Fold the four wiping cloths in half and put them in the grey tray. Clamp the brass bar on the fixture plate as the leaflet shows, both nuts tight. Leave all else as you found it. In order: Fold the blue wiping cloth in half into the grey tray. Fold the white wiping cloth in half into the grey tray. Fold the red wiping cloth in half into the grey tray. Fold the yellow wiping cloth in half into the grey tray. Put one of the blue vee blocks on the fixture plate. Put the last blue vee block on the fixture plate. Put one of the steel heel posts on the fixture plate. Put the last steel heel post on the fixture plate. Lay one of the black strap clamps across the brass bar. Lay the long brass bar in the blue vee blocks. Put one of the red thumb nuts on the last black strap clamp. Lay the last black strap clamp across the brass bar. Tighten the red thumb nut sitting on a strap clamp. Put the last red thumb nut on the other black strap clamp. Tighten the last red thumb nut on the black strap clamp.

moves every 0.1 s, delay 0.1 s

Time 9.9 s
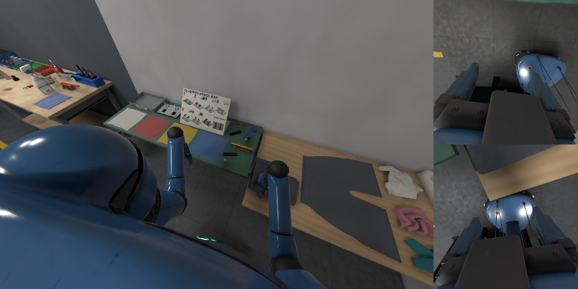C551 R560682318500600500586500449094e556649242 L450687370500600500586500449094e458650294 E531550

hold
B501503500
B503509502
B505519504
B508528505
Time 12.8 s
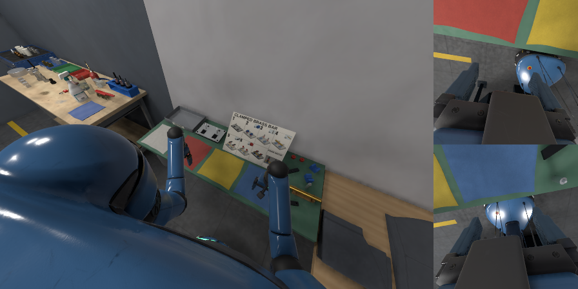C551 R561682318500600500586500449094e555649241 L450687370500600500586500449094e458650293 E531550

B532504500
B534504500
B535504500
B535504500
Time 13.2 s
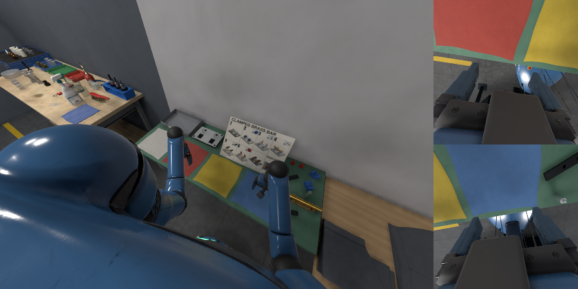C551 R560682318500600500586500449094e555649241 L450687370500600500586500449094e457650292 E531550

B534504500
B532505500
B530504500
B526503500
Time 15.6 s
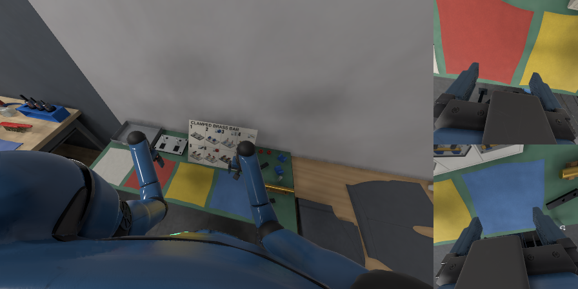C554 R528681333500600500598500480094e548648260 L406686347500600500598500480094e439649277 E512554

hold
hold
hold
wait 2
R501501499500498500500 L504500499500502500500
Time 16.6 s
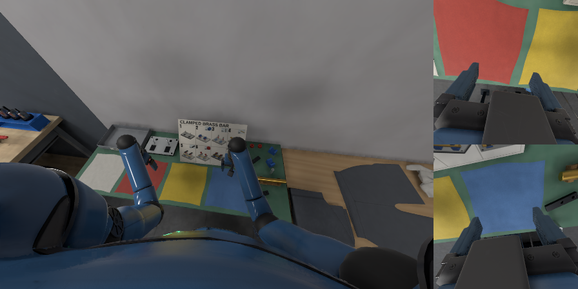C555 R523682334500600500600500491090e547648262 L404686340500600500598500479094e438649272 E509554

R509508494500485500496 L533506495500515500488
R509508493500484500500 L534507495500516500500
R509508493500484500496 L534507494500516500496
R509508493500484500500 L534506494500516499500
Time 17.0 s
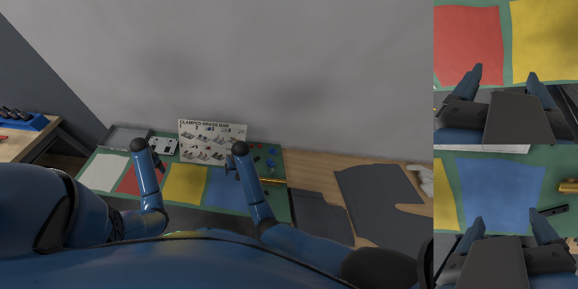C555 R526685332500600500599500514082e549649258 L417689338499600500591500458082e444651266 E509554

R508507494500484500497 L534506495500517499497
R508507494500485500500 L534506495500517500500
R509508493500485500496 L534507495500516500496
R509509493500484500500 L534507494500516499500
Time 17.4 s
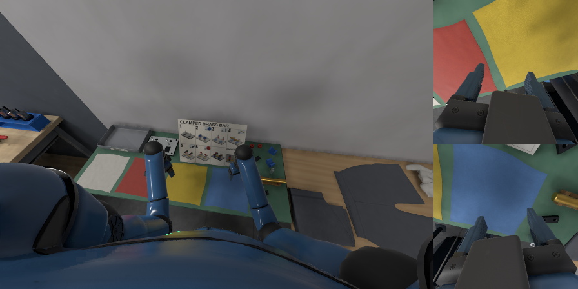C555 R530689329500600500593500537075e551650254 L432691336499600500577500436075e448652260 E509554

R509508493500484500496 L534506494500516499496
R509508494500484500500 L534506495500516500500
R508508494501484500496 L534506495500516500496
R508508493500485500500 L534506494500516499500
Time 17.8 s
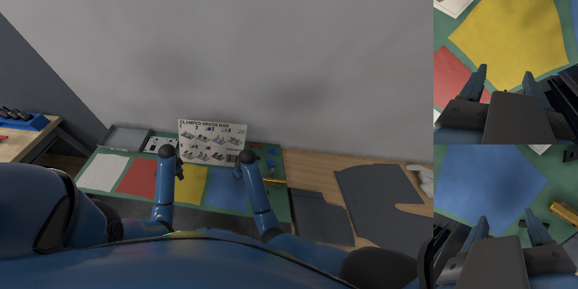C555 R534692326500600500581501559067e552651250 L447694334499600500559500419067e449653256 E509554

R509508494500485499496 L534506495500516499496
R509508494500484499500 L534506495500516499500
R509508493500484500496 L534507495500516499496
R509508493500484500500 L533507494500516500500
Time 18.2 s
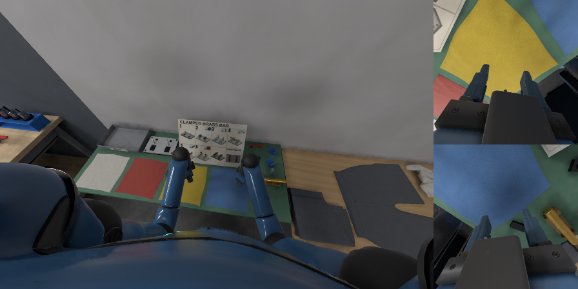C555 R538696323500600500564500576059e554652246 L462697332500600500538500407059e450653254 E509554

R508508493500485500497 L533506495500516500497
R508508494500485500500 L533506495500516499500
R507510495500485500500 L532508495500515499500
R506513496500487500500 L529511496500514499500
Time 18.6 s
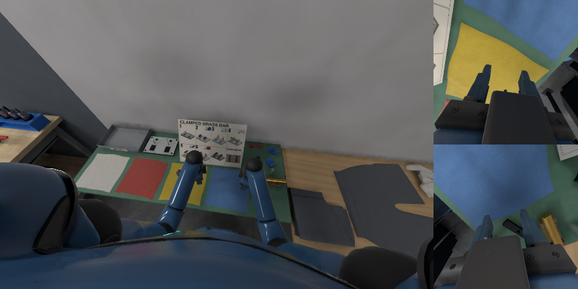C555 R541700320500600500544500590052e555653242 L477700329499600500514500401052e451653255 E509554

R504514497500488500500 L525514497500512499500
R502517498500490500500 L521517497500510500500
R501519499500491500497 L518519497500509500497
R500518500501492500497 L515518498500508499497
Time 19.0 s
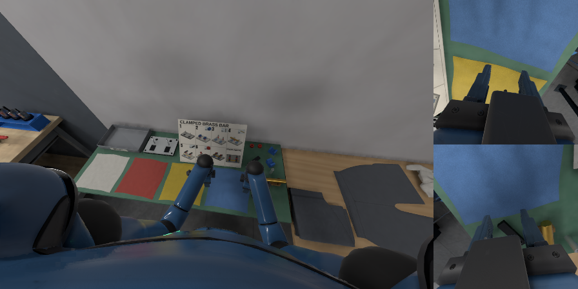C555 R543706319500600500527500596052e555653240 L488707328499600500495500400052e453653256 E509554

R500515500501494500500 L512515498500506499497
R500511499500496500497 L509510498500504500497
R500507499500497500500 L506506499500503500500
L503503500
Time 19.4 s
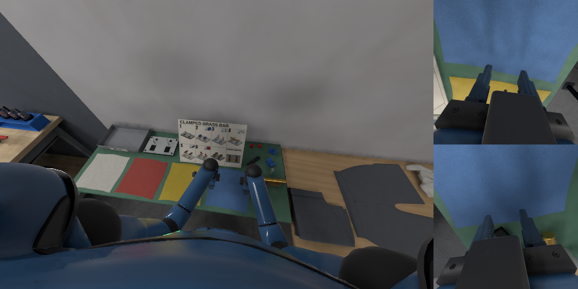C555 R543713319500600500518500598049e555653240 L494713327500600500485500401049e454652258 E509554

R500501500
R500500500
hold
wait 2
R500502499 L500502499
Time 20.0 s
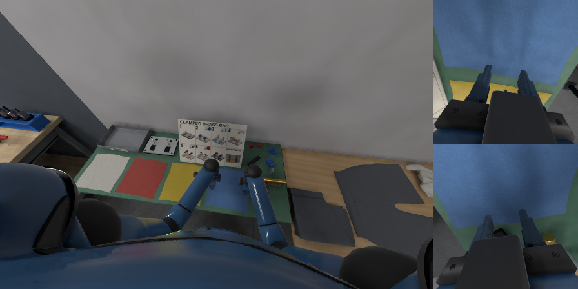C555 R543714319500600500516500599049e555653240 L495714327500600500484500401049e455652258 E509554

R500505499 L500505499
R500508499 L500509499500501500500
R500510499500501500500 L500510500
R501510498 L500510500
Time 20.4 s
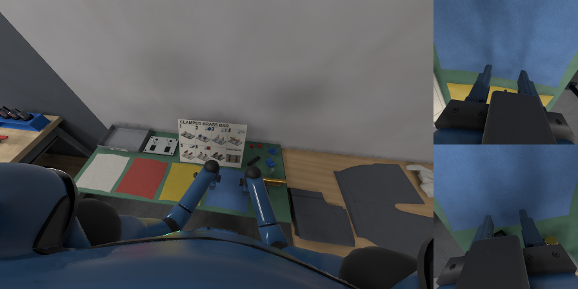C555 R543717319500600500516500599049e555653240 L495717327500600500483500401049e455652258 E509554

R501509498 L500509500
R500506499 L500506500
R500504500 L500504500
R500503500 L500503500
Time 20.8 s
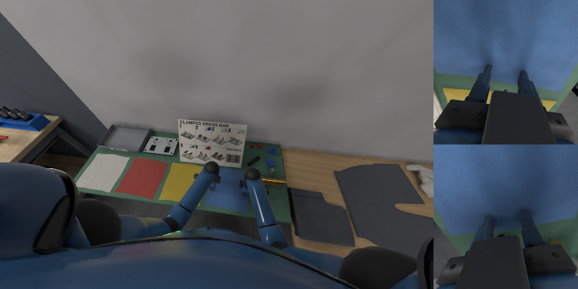C555 R544720318500600500517500599049e555653239 L495720327500600500483500401049e455652258 E509554

R500502500 L500502500
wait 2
R500501500 L500502500
R500502500 L500503500
hold
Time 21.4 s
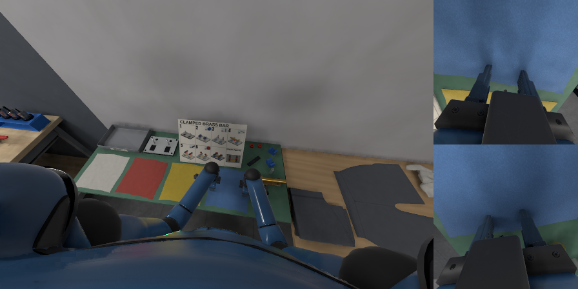C555 R544721318500600500517500599049e555653240 L495721327500600500483500401049e455652258 E509554

R500502500
hold
hold
R500502500500500500495 L500503500500500500495
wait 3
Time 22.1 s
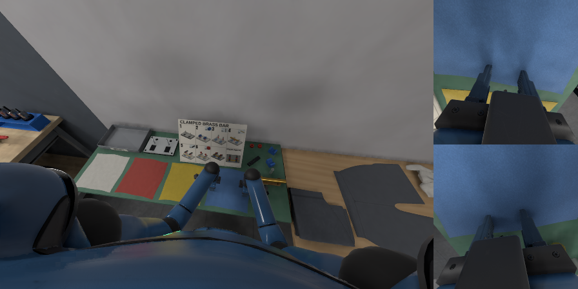C554 R544721318500600500517500599049e555653240 L495721327500600500483500401049e455652259 E509554

hold
hold
R500502501500500500494 L500503500500500499494
hold
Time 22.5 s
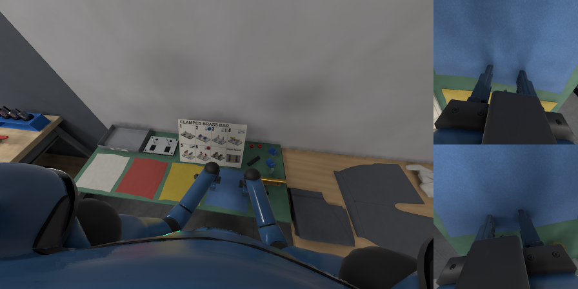C554 R544721318500600500517500599044e555653240 L495721327500600500483500401044e455652259 E509554

hold
hold
R500502501500500500495 L500503500500500500495
hold
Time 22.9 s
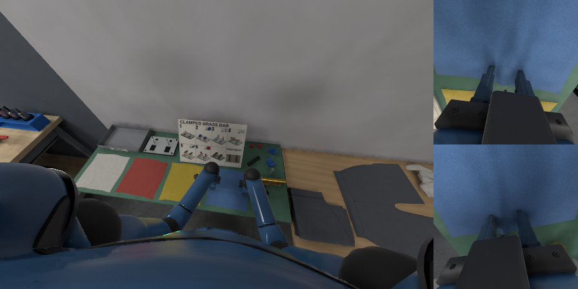C554 R544721318500600500517500599039e555653240 L495721327500600500483500401039e455652259 E509554

hold
hold
R500501500500500500495 L500502500500500500494
hold
hold
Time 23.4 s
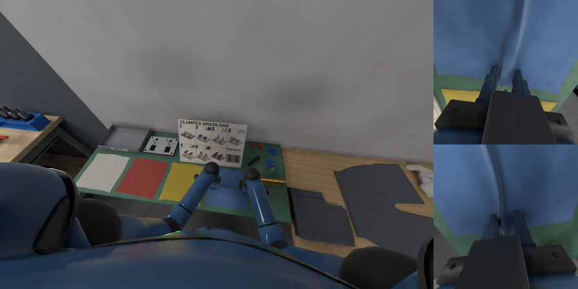C554 R544721318500600500517500599029e555653240 L495721327500600500483500401029e455652259 E509554

hold
R500501500500500500494 L500502500500500500495
hold
hold
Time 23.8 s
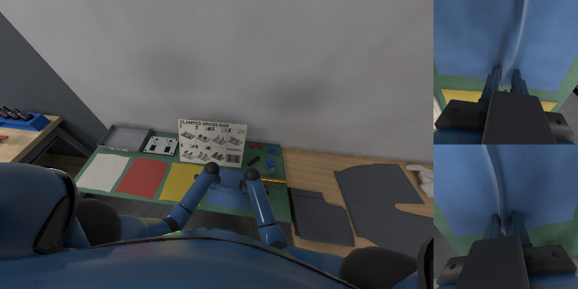C554 R544721318500600500517500599023e555653240 L495721327500600500483500401024e455652258 E509554

hold
R500501501500500501495 L500502501500500500494
hold
R500501500500500500500 L500502500
hold
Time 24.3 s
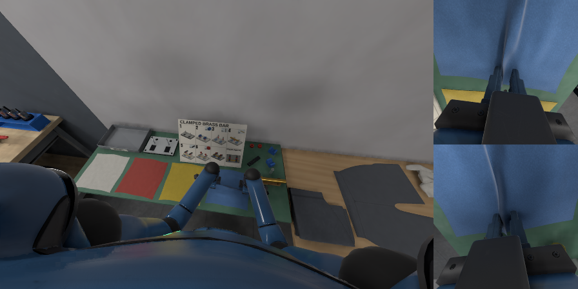C554 R544721318500600500517500599019e555653240 L495721327499600500483500401019e455652259 E509554

R500501500500500500495 L500502500500500499495
hold
hold
hold
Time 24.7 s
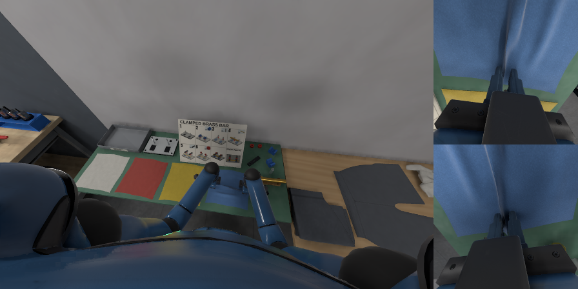C554 R544721318500600500517500599014e555653240 L495721327500600500483500401014e455652258 E509554

R500501501500500500496 L500502500500500500495
hold
hold
hold
R500501501500500500496 L499502500499500500497
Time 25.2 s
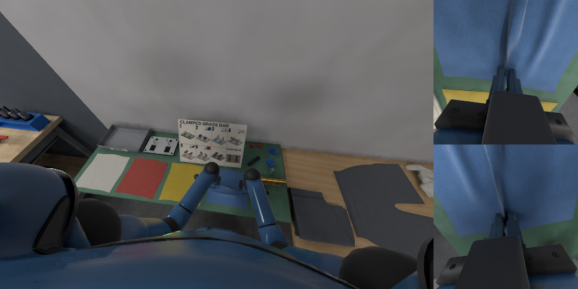C554 R544721318500600500517500599010e555653240 L495721327500600501483501401009e455652258 E509554

hold
R501501501500500500504 L499502499500500500504
hold
R500501501500500500495 L499502499499500500495
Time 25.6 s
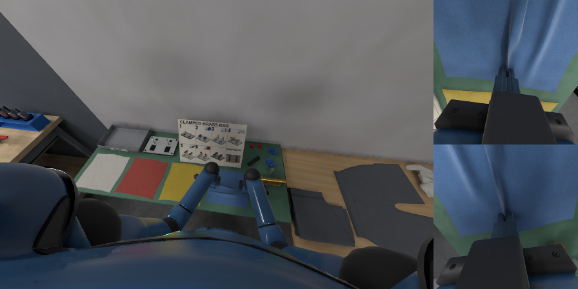C554 R544721318500600500517500599003e555653240 L495721327500600501483501401003e455652258 E509554

hold
hold
hold
hold
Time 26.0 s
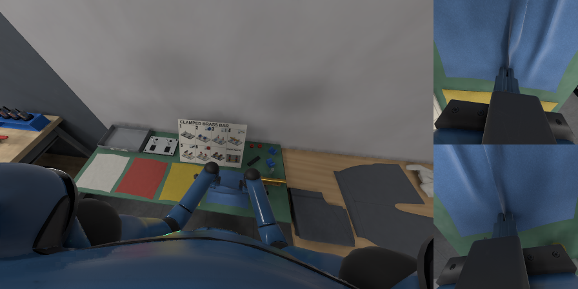C554 R543721318500600500517500599002e555653240 L495721327500600500483500401002e455652258 E509554

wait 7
R500499500 L499500499
R500496500 L499497499
R500491501 L500492500
R500486500 L500487500
R500483499 L500483499
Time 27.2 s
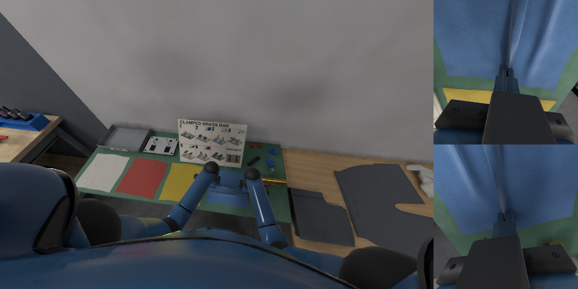C555 R543719318500600500517500599002e555653239 L495719327500600500483500401002e455652258 E509554

R500482500 L500481499
R500481500 L500481500
R500481500 L500481500
R500481500 L500481500
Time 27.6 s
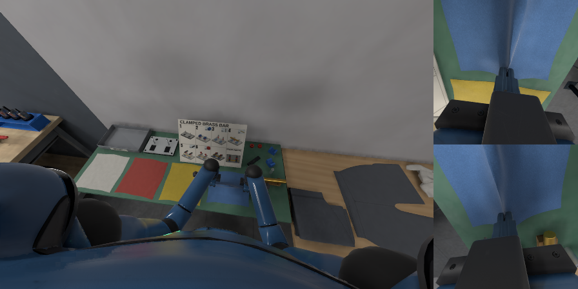C555 R544711318500600500517500599002e555653239 L495712327500600500483500401002e454652258 E509554

R500481500 L500481500
R500481500 L500481500
R500481500 L500481500
R500481501501500500500 L500481500501500500500
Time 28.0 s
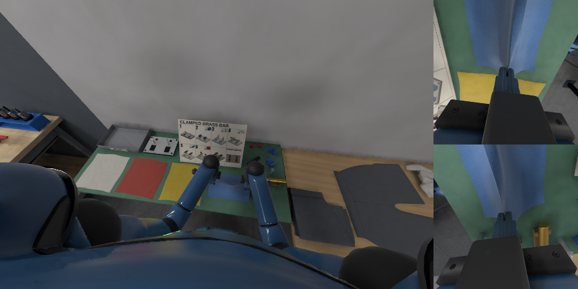C555 R544703318500600500517500599002e555653239 L495703326500600500483500401002e455652258 E509554

R500481501502500500500 L500481500502500500500
R500481501503499499500 L500481500503499500500
R501481501503499499500 L500481500504499500500
R501481502504499499500 L500481500504499499500
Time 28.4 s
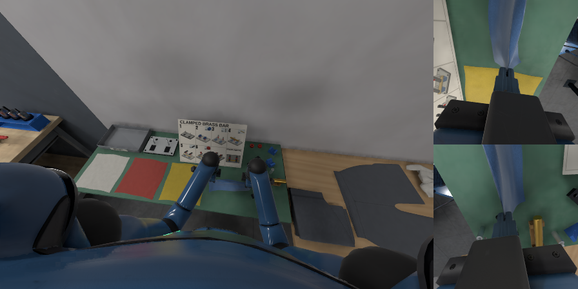C555 R544695318500600503517497599002e555653239 L495695327501600503484503401002e455652258 E509554

R500480503505499499500 L500481500505499499500
R500481502506499499500 L500481500506499499500
R500481502506498499500 L500481500505499499500
R500483502505498500500 L500483500505499500500
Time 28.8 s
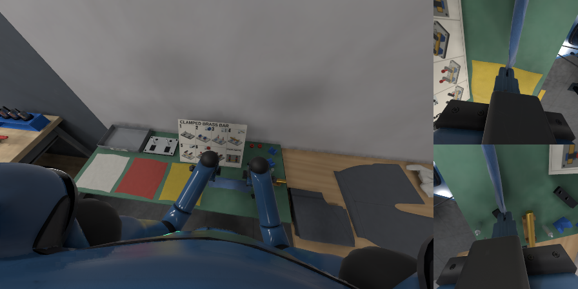C555 R544686319502599510515490598002e555653238 L495686327502599510485511402002e454653256 E509554

R501485502504499500500 L500485501504499500500
R501490502 L500490501503499499500
R500494501502500499500 L500493501
R500497501 L500497500501499500500
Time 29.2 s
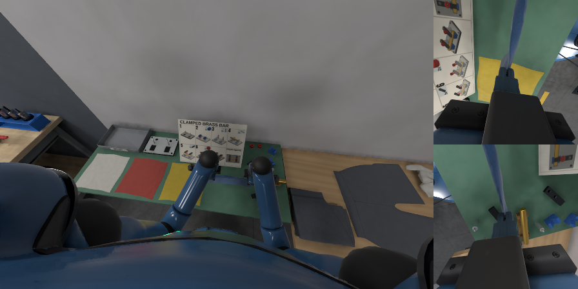C555 R544680320502599516513484598002e555653238 L495680327503599516487517402002e453653255 E509554

hold
hold
hold
hold
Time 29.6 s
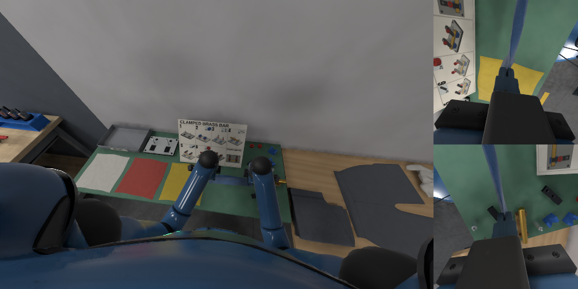C555 R544679320502598517513483598002e556653238 L495679327502598517487517402002e453653255 E509554

hold
hold
hold
hold
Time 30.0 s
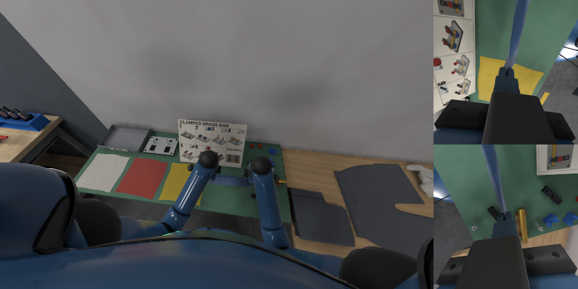C555 R544679320502598517513483598002e555653238 L495679327502598517487517402002e453653255 E509554

hold
hold
hold
hold
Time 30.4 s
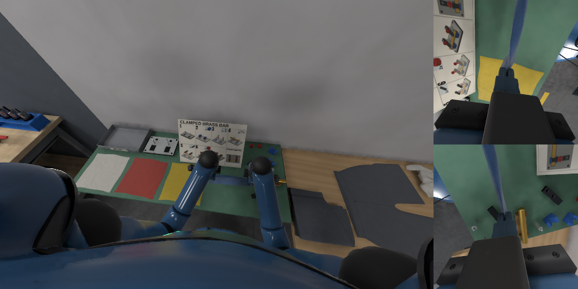C555 R544679320502598517513483598002e555653238 L495679327502598517487517402002e453653255 E509554

hold
hold
hold
hold
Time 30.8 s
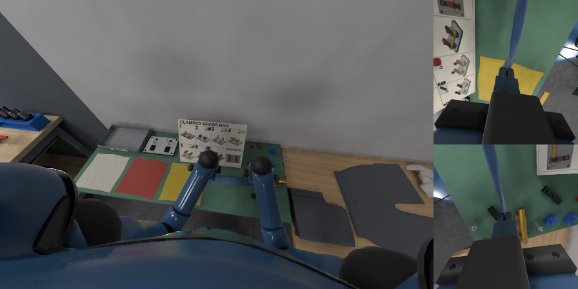C555 R544679320502598517513483598002e555653238 L495679327502598517487517402002e453653255 E509554

hold
B500501500
B500504500
B500509500
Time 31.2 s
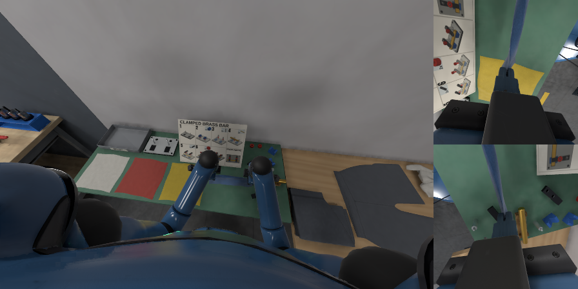C555 R544679320502598517513483598002e555653238 L495679327502598517487517402002e453653255 E509554

B500513500
R497499500 B500518500
B500522501
B500527501
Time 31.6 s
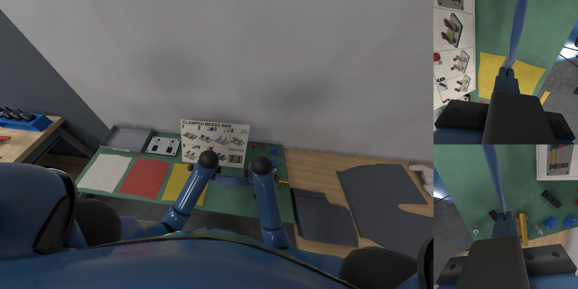C555 R544679320502598517513483598002e555653238 L495679327502598517487517402002e453653255 E509554

B500531500
B501535500
B501538501
B500541501
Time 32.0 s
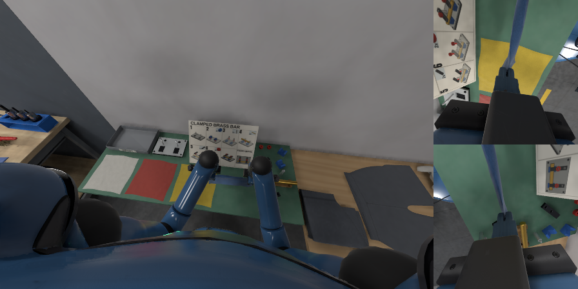C554 R544679320502598517513483598002e555653238 L495679327502598517487517402002e453653255 E509554

B500545500
B500548500
B500551501
B500554501
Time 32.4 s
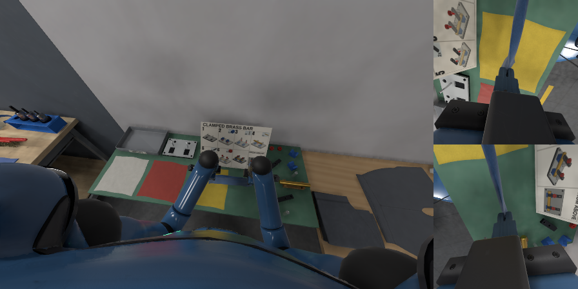C555 R544679320502598517513483598002e555653238 L495679327502598517487517402002e453653255 E509554

B501556501
B501558501
B500560501
B500561501
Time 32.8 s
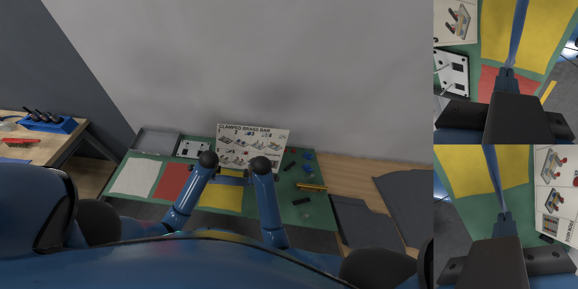C555 R544679320502598517513483598002e555653238 L495679327502598517487517402002e453653255 E509554

B501561501
B501562501
B500563501
B500563501
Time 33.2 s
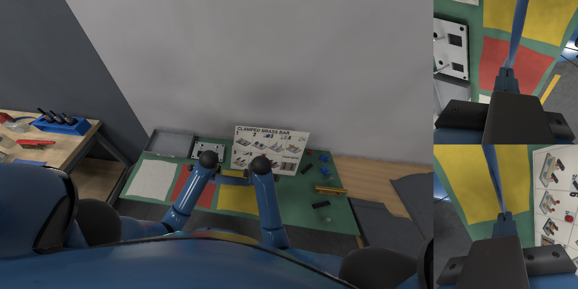C554 R544679320502598517513483598002e556653238 L495679327503598517487517402002e453653255 E509554

B500562501
B500561501
B501561500
B501559500
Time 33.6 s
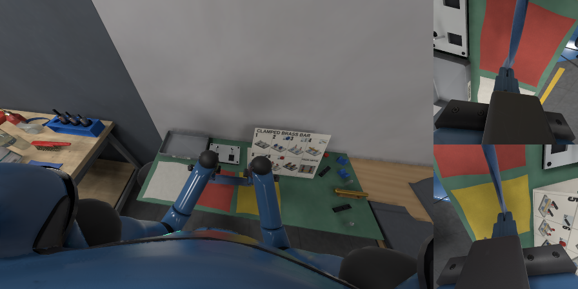C555 R544679320503598517513483598002e556653238 L495679327503598517487517402002e454653255 E509554

B500557501
B500555501
B501554501
B500551501
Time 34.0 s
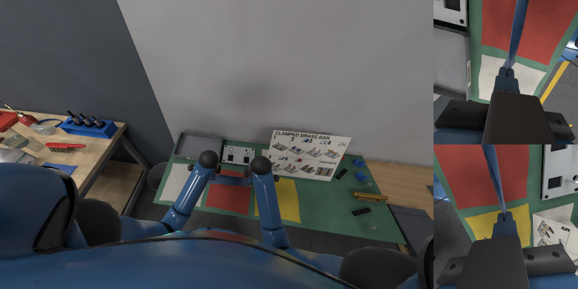C555 R544679320503598517513483598002e556653238 L495679327503598517487517402002e454653255 E509554

B500548501
B500544500
B501541500
B500538501
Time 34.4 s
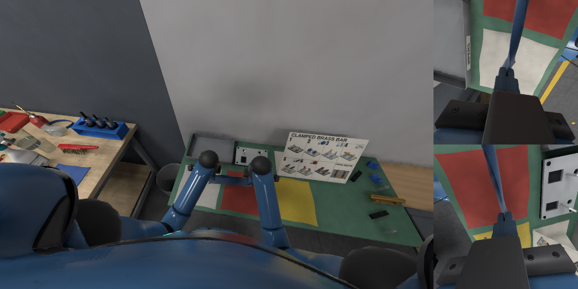C555 R544679320503598517513483598002e556653238 L495679327503598517487517402002e454653255 E509554

B500535501
B500530500
B501526500
B500521501
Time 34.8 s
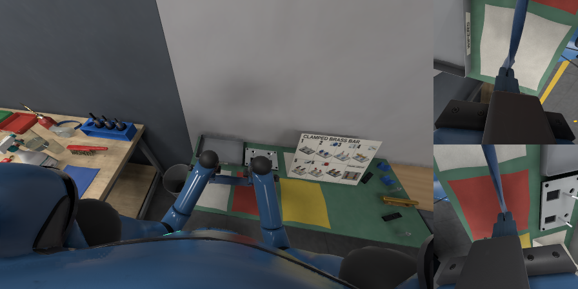C555 R544679320503598517513483598002e556653238 L495679327503598517487517402002e454653255 E509554

B500517501
B500513500
B500509500
hold
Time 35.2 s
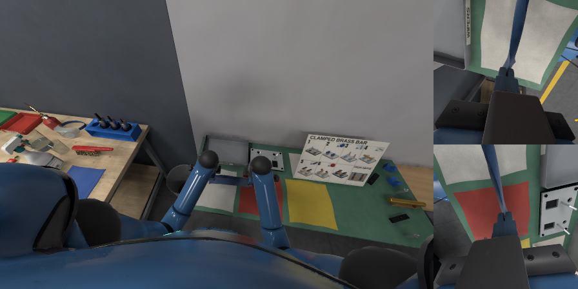C555 R544679320503598517513483598002e556653238 L495679327503598517487517402002e454653255 E509554

hold
hold
hold
hold
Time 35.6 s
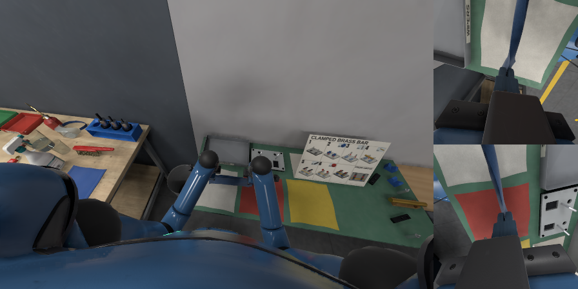C555 R544679320502598517513483598002e556653238 L495679327503598517487517402002e453653255 E509554

hold
hold
hold
hold
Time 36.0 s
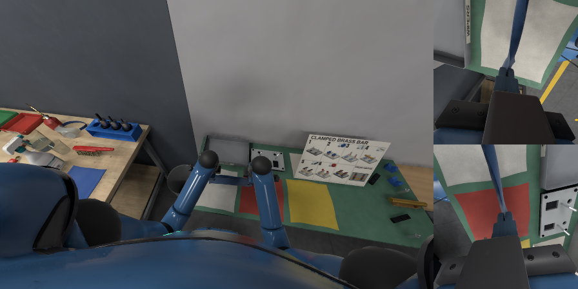C555 R544679320502598517513483598002e556653238 L495679327502598517487517402002e454653255 E509554

R500500503501500500500 L500499503501500500500
R499499507 L499499507
R497498513502500500500 L497499513502500500500
R496498518504500499500 L496499519504500499500
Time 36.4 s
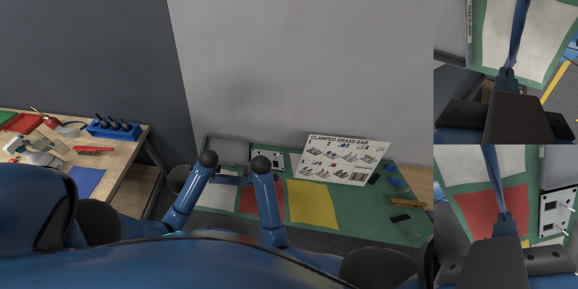C554 R543679322502598518513482597002e555653239 L495679328502598518487518402002e454653256 E509554

R495499522504500499500 L495498524505501499500
R494498525505501499500 L494498526505501500500
R494498526505501499500 L494498527505500500500
R495498527505500500500 L495497527505500499500
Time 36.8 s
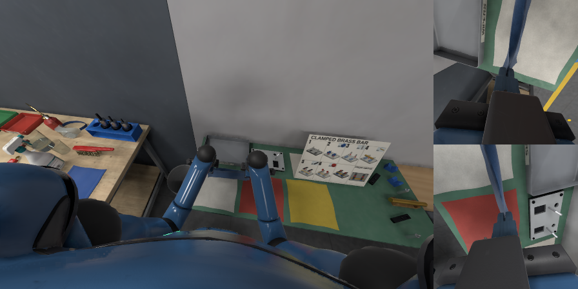C555 R542678331504597524514476596002e554652245 L493678338503597524486524404002e455652259 E509554

R495497527506500500500 L495497527505501499500
R495497526506500499500 L495497528506501499500
R494497526505500499500 L495498527506500499500
R495498526505501499500 L495498527505500500500
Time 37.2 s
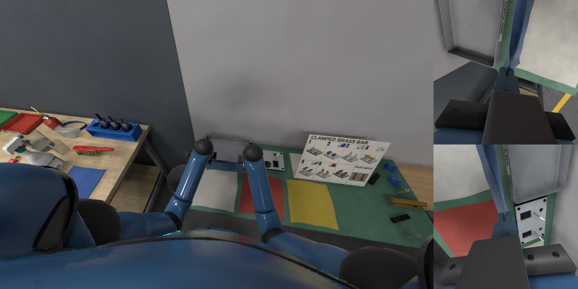C555 R539677343505595531514469594002e552651252 L490677350505595531486531406002e457651264 E509554

R497499526505501500500 L496498527505500500500
R498499527505500500500 L498498527505500499500
R501499527505500499500 L501499527505500499500
R503500527504500499500 L503500527504500500500
